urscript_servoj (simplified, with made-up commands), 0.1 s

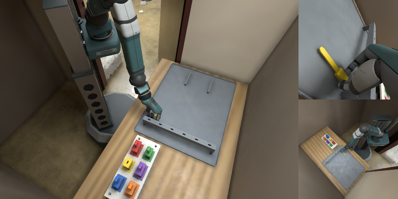R joints 76 46 123 -31 -31, 177 -488 19, -26 -21 -94, 61 -79 1, 7, tips 15 31 125, 15 63 126, 7 43 73. Torso joints 670. Base. Camera 6 -902 828, 21 55 -81, 94 -35 0
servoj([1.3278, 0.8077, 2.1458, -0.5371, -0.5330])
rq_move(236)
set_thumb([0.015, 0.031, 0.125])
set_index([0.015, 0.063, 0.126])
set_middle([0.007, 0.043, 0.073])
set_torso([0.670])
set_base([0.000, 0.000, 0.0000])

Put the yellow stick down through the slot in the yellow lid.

servoj([1.3219, 0.8047, 2.1358, -0.4969, -0.4412])
rq_move(255)
set_thumb([0.015, 0.034, 0.124])
set_index([0.016, 0.059, 0.125])
set_middle([0.007, 0.043, 0.071])
set_base([0.000, 0.000, -0.0002])
